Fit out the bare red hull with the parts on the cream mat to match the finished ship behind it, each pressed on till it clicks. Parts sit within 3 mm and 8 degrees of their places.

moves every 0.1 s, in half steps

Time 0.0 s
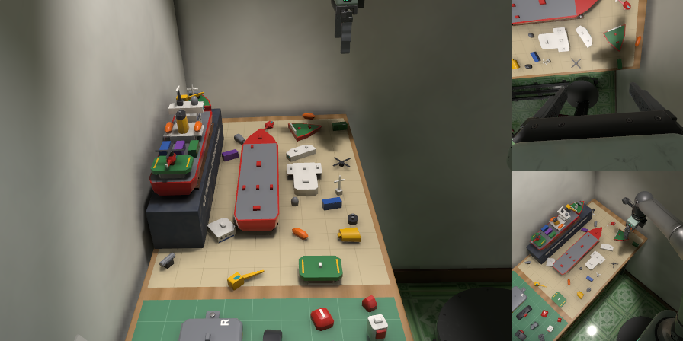C533 R547591524500600500503500600110e622507480

R500500500500500500460
R483512499499496502460
R458532497498492506460
R434550496497488510460
R421558493496486512460
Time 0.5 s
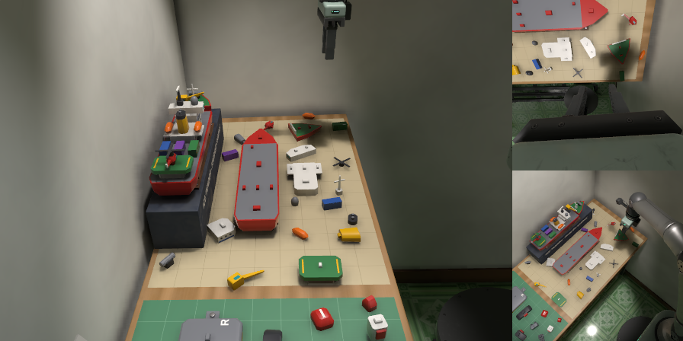C533 R536599523495600498496502600028e616510483

R414562492497486513488
R411564492497484513500
R411564492497484516500
R411564492497484516500
R413562494499484514500
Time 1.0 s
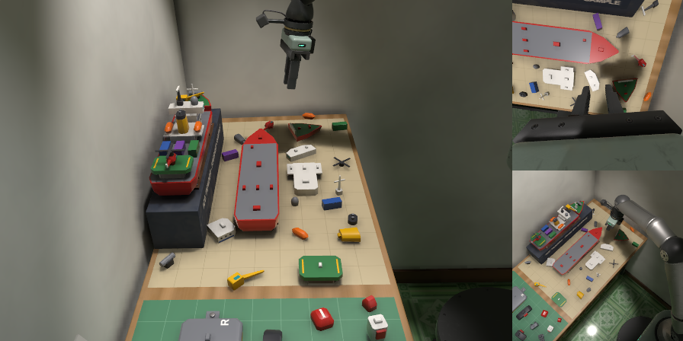C533 R512616520484598493481504598027e600524490

R411564492499484514500
R411564492497484516500
R411562492499484517500
R414562495500486516500
R417564492500486516500
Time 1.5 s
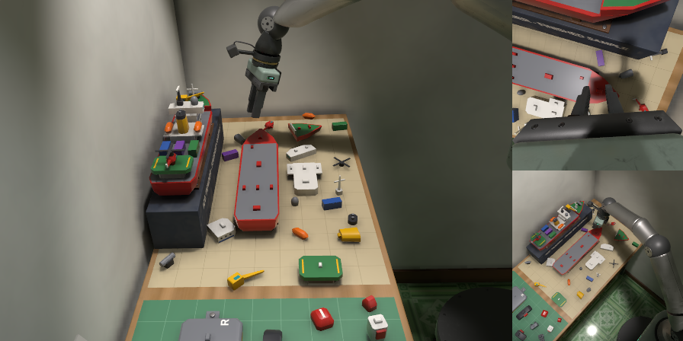C533 R490632518473596489468502595027e586545496

R431562493501490511500
R452558492499494507500
R468556492
R478554492
R487538494502500501500
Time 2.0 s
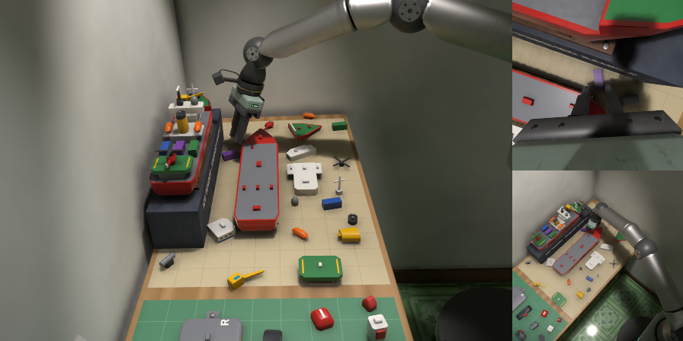C533 R477650515469594487462501593027e577564496

hold
R499500502
hold
R500502500500500500496
R497510500500498500500
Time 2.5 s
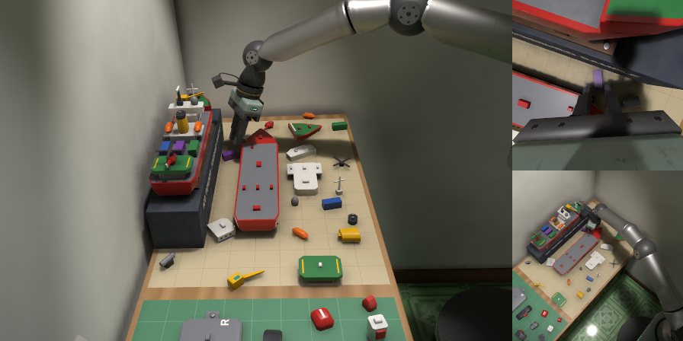C533 R477651516468594487462500593023e577566496

R490526500500494500500
R487536497500494500500
R487538494
R488530496
R491524498
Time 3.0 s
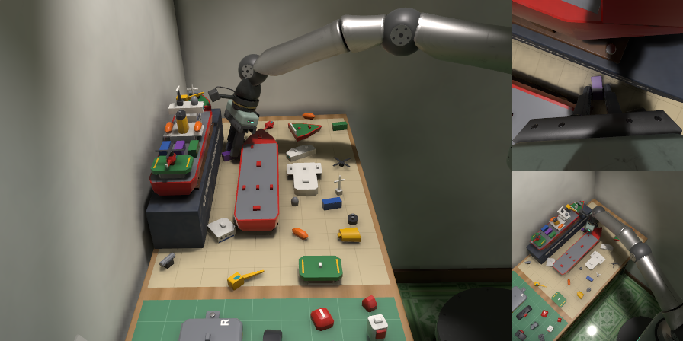C533 R474659515469594486459500591023e574576496

R496514499
R498506499
hold
hold
R500500500500500500496
hold
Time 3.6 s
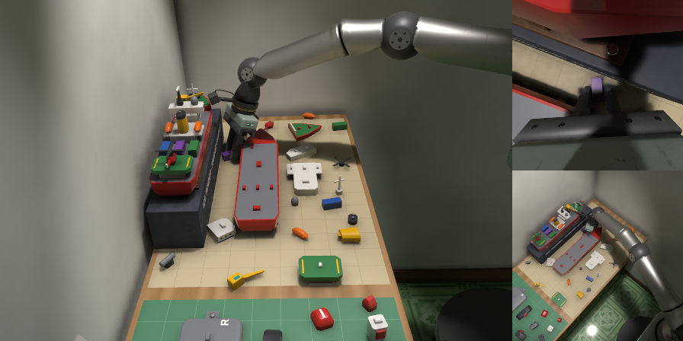C533 R474661515469594486459500591019e574579496

hold
R500500500500500500496
hold
R500500500500500500496
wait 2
R500474500
R501446498500498500500
R506426487501490498500
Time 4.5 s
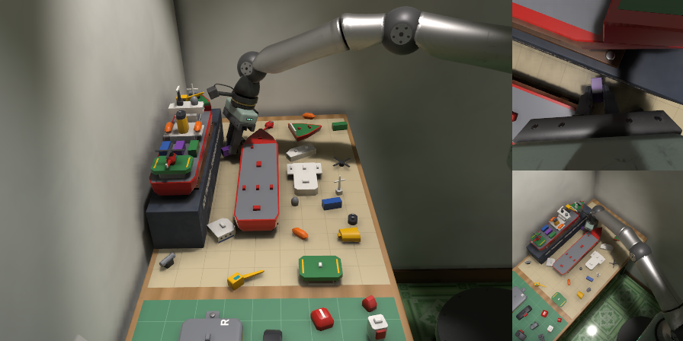C533 R473655514469594486459500591018e574575495

R511422468503480497500
R517432444503468497500
R526452426504456495500
R530472416504450495500
R530486411501448496500
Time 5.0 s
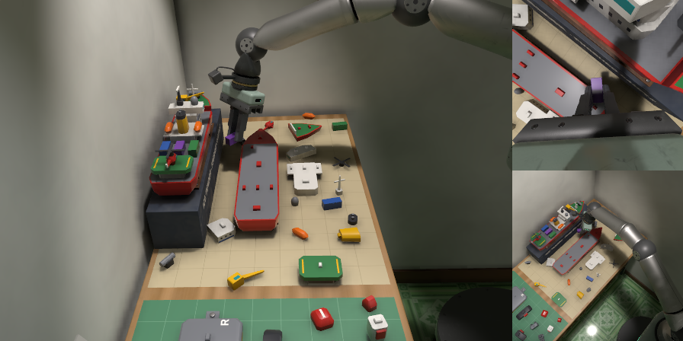C533 R479639498477595480431499572018e577558491

R530496411500446497500
R532500410500444497500
R532498410498446499500
R529500410494446501500
R529502413493446502500
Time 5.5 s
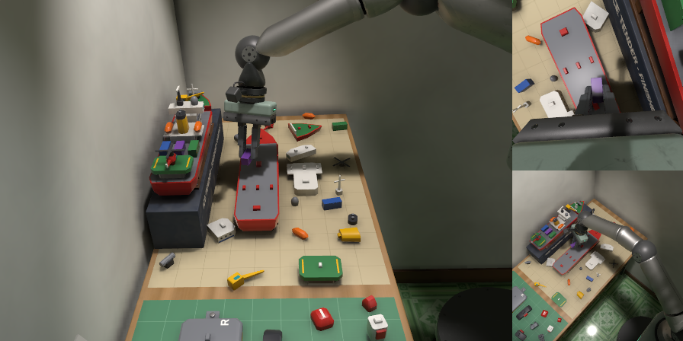C533 R487639476490595472406500533018e578553486

R527506419493452502500
R518524445494470501500
R508538478498486499500
R502528494
hold
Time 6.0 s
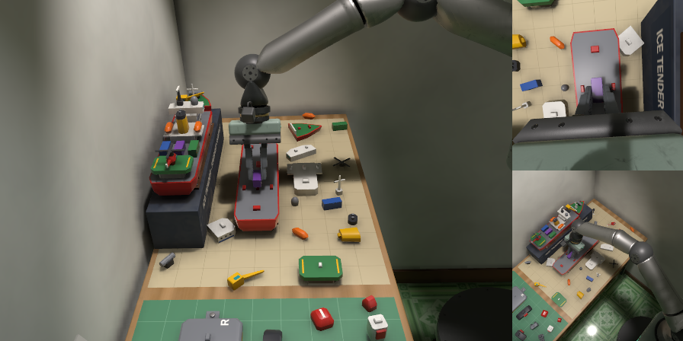C533 R492645462499594466400500503018e577555484

R500500500
hold
R500502500500500500492
R499506502499502502500
R499510502497502500500
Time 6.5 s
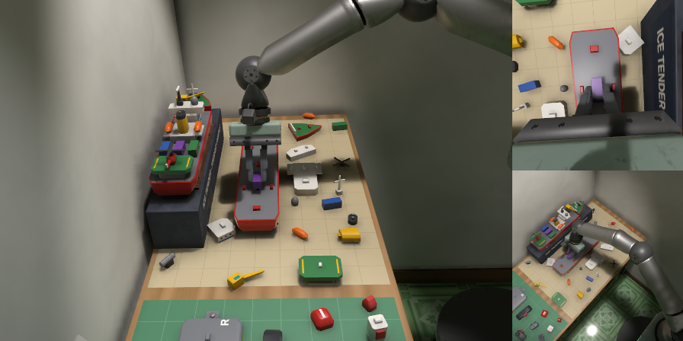C533 R492646462498594465400500504018e577555485

R500510500
R500508500
R500508500
R499510502
R500508500
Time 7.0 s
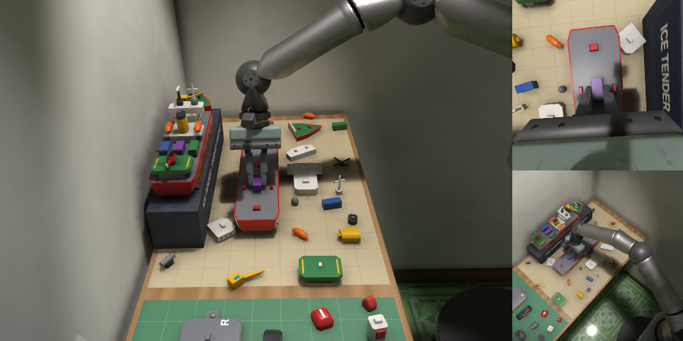C533 R492648462499594465400500504018e576557485

R500508500
hold
hold
R500508500
R500514500
R500518500
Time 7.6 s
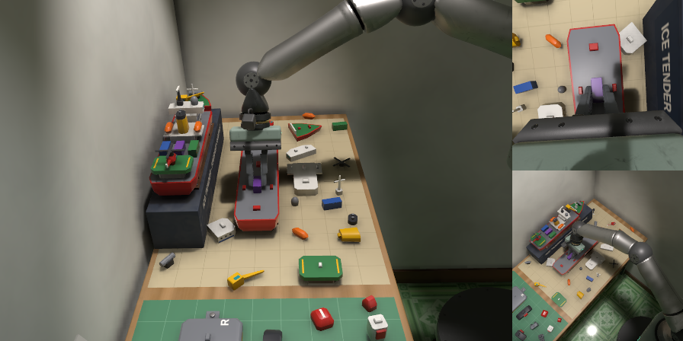C533 R492649462498594465400500504018e576558485

R500520500
R500524500
R499524502
hold
hold
R499514502
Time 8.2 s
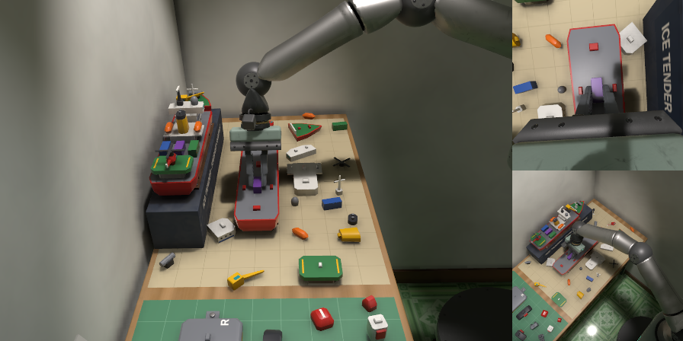C533 R492649461498593464400500504018e576558485

R499506502
R499502502
R499498502
hold
hold
R499496502500500500510
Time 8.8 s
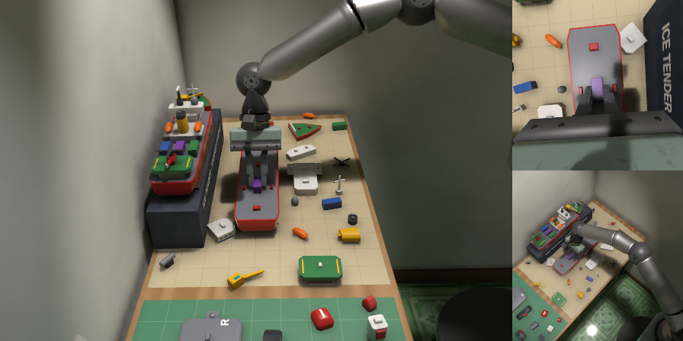C533 R492649461498594465400500504018e576557485

hold
hold
hold
hold
hold
R506474512
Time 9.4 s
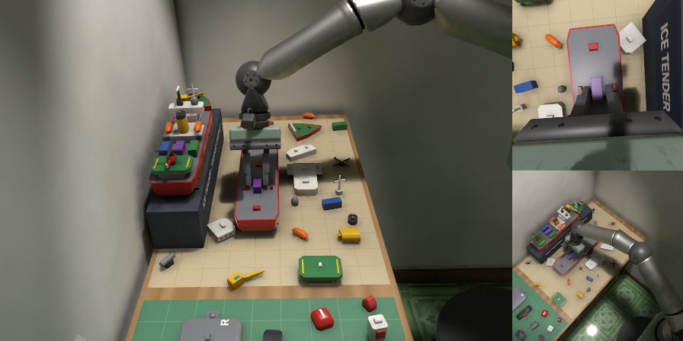C533 R492648462498594465400500504028e576557485

R515452525504500501500
R547472541516500500500
R578510547528500497540
R592526551532498498540
R596528550532498498536
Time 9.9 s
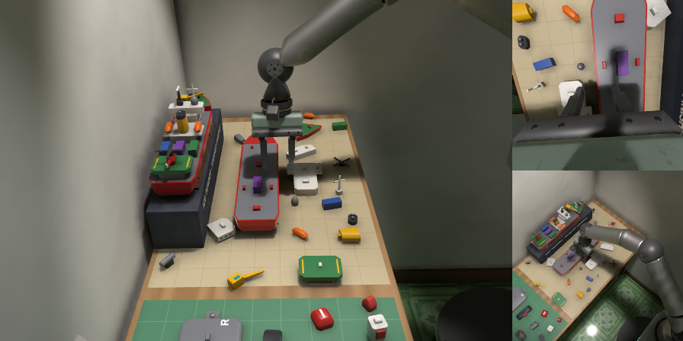C533 R507645473499598482400499503064e585540485

R586528544530500498500
R568522534525500497500
R539512521
R512504507
hold
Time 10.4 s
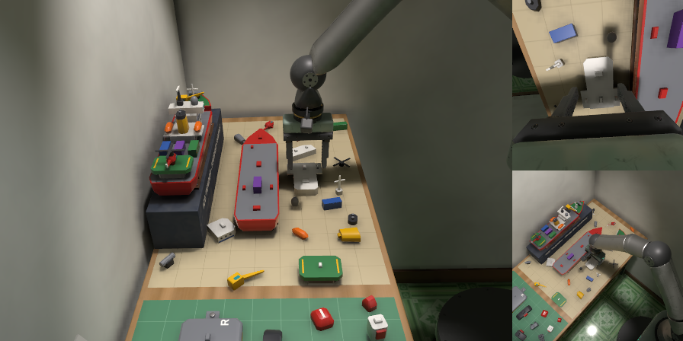C533 R522650481500600499400500503069e590531481

hold
hold
hold
R496518502503500500500
R495536503
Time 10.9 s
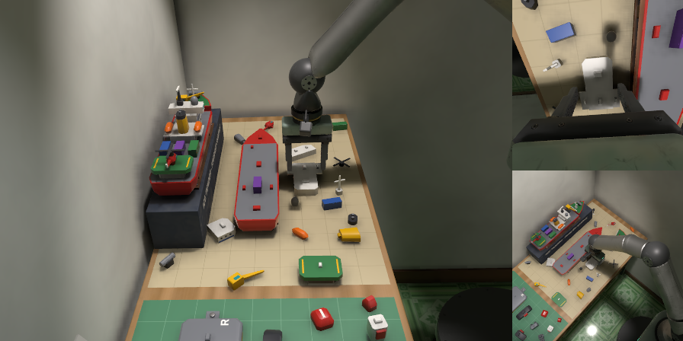C533 R521653481500600500400500503069e589533480

R496544502
R499540502500500500494
R499532502
R498524499
R498512499
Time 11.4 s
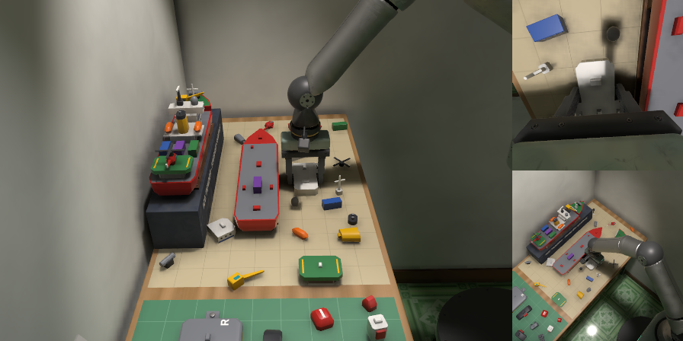C533 R521662481500600500400500503063e585539481

hold
hold
R500500500500500500496
hold
R500500500500500500496
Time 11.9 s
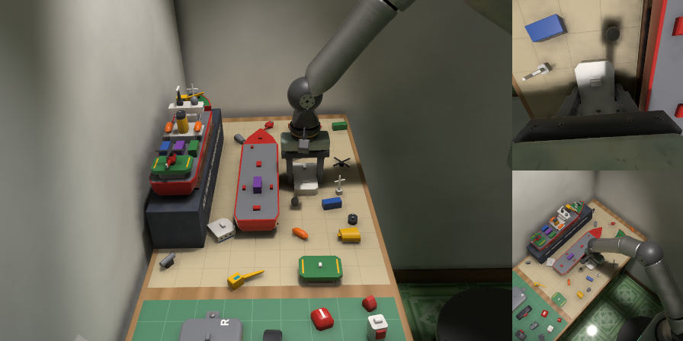C533 R521662481500600500400500503056e584539481

hold
R500500500500500500496
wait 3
R500468500500502500500
R497438500500508500500
R492422501500526500500
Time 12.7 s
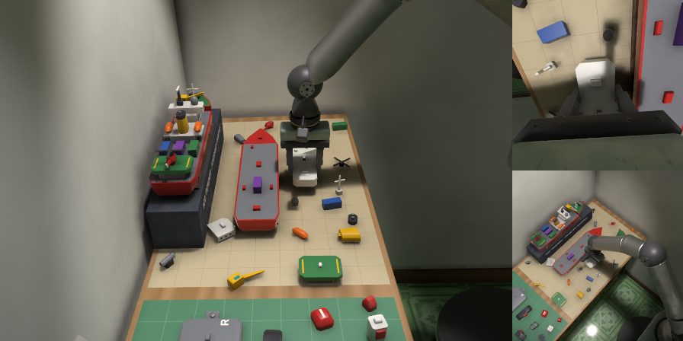C533 R520653481500600500400500509056e587535480

R487426503500546500500
R482442503500556500500
R482464503500560500500
R481478505500560500500
R481484505500562500500
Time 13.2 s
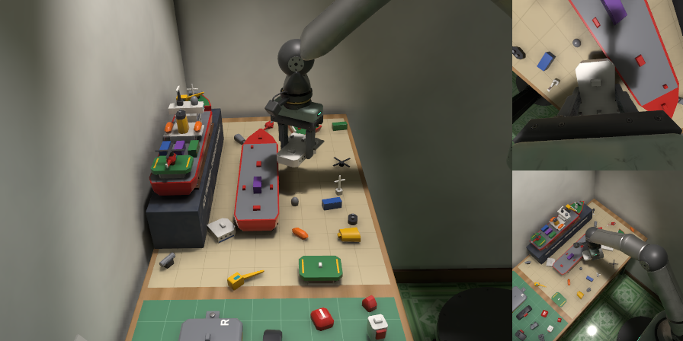C533 R515641482500600500420500560056e589530475

R482492503500560500500
R481496505502560501500
R482496503502560501500
R482498503500560500500
R481500505500560500500
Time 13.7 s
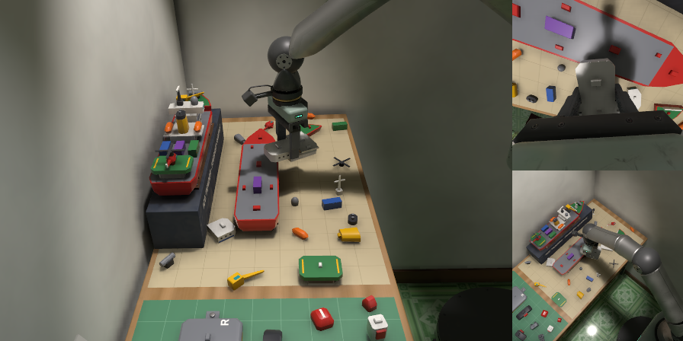C533 R511640483500600501461499592056e586533470

R481500505500560500500e485516477
R482500503499562502500
R482500503499562502500
R482498506500560500500
R481500505500560500500
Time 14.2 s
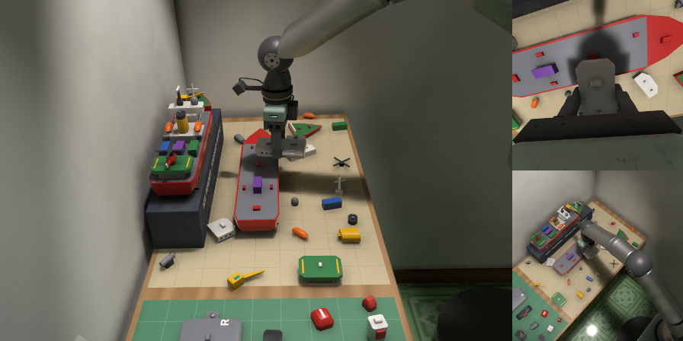C533 R505640484500600500524500597056e583538465

R482500503500560500500
R482500503502560501500
R482500503502560501500
R482500503500560500500
R481500505500562500500
